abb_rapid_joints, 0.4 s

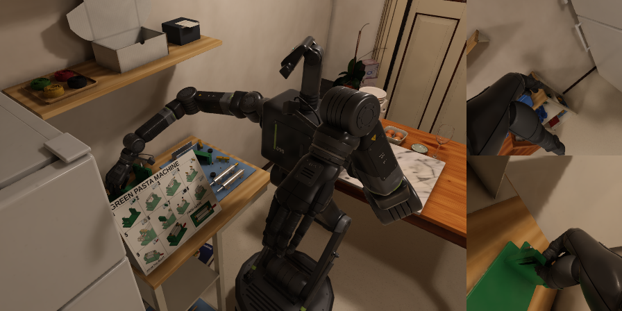R joints 51 76 -66 78 85 -33 -26, 497 -551 103, 9 -24 -97, 93 36 0, 0, tips 19 42 122, 18 55 124, 4 60 126, -12 59 122, -26 55 109. L joints 114 37 -49 64 64 -113 17, 517 322 621, 0 0 -100, -100 0 0, 96, tips 15 12 123, 21 -106 124, 4 -106 125, -13 -107 122, -28 -104 102. Torso joints 363. Base. Camera 871 549 1090, -55 -58 -61, -72 70 -2
T_ROB_R: MoveAbsJ [50.7,75.6,-66.5,77.5,85.4,-33.5,-26.1], vmax, fine, tool0;
T_ROB_R: g_MoveTo 0.0;
T_ROB_R: Set_thumb [18.7,42.4,122.3];
T_ROB_R: Set_index [18.4,55.0,123.7];
T_ROB_R: Set_middle [4.3,59.5,125.5];
T_ROB_R: Set_ring [-12.5,58.6,122.1];
T_ROB_R: Set_little [-26.4,54.8,108.7];
T_ROB_L: MoveAbsJ [113.6,36.8,-48.7,63.5,63.6,-113.3,17.2], vmax, fine, tool0;
T_ROB_L: g_MoveTo 96.0;
T_ROB_L: Set_thumb [15.0,12.0,123.1];
T_ROB_L: Set_index [21.1,-105.7,124.2];
T_ROB_L: Set_middle [4.0,-106.2,125.3];
T_ROB_L: Set_ring [-12.5,-106.9,121.5];
T_ROB_L: Set_little [-28.1,-104.4,102.2];
Set_torso [362.6];
Set_base [0.0,0.0,0.0];

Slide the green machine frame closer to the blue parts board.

T_ROB_R: MoveAbsJ [49.3,77.8,-65.9,81.7,89.5,-33.4,-32.1], vmax, fine, tool0;
T_ROB_R: Set_thumb [20.5,72.7,105.2];
T_ROB_R: Set_index [19.4,37.7,116.5];
T_ROB_R: Set_middle [4.6,47.1,120.1];
T_ROB_R: Set_ring [-11.7,53.6,120.0];
T_ROB_R: Set_little [-27.4,53.8,108.8];
T_ROB_L: MoveAbsJ [113.6,37.0,-48.6,63.9,63.8,-113.4,17.3], vmax, fine, tool0;
